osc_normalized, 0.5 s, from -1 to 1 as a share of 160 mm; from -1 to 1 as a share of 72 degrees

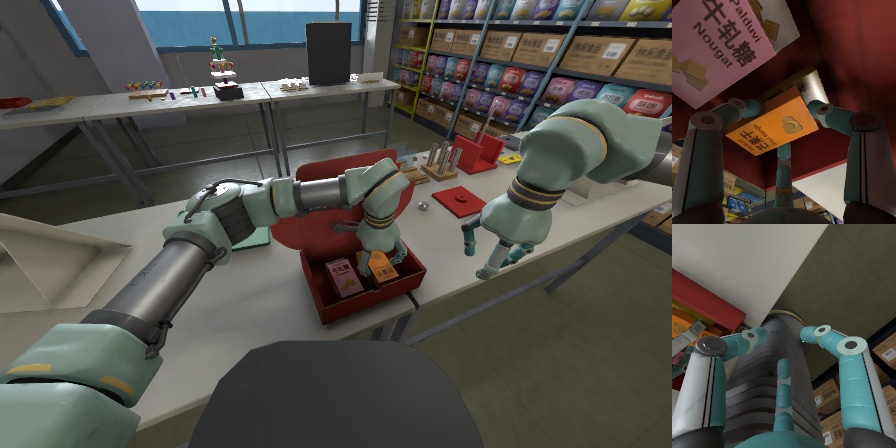R 382 -292 155, -1 0 -100, -89 -46 1, 44, tips 0 -30 146, 26 15 147, -25 15 147. L 465 -103 55, 8 -9 -99, 93 36 4, 61, tips 0 38 146, 33 -19 146, -33 -19 146. Base. Head 0 42. Camera 109 -2 507, 73 0 -68, 0 -100 0

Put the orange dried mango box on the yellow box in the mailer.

[0.000, 0.000, 0.000, 0.000, 0.000, 0.000, 0.38, 0.000, 0.000, 0.000, 0.000, 0.000, 0.000, 0.000, 0.000, 0.000, -0.001, 0.000, -0.008, 0.000, 0.000, 0.000, -0.01, 0.000, 0.073, 0.010, 0.097, -0.048, 0.018, -0.096, -0.048, 0.016, 0.000, 0.000, 0.000, 0.000, 0.000]
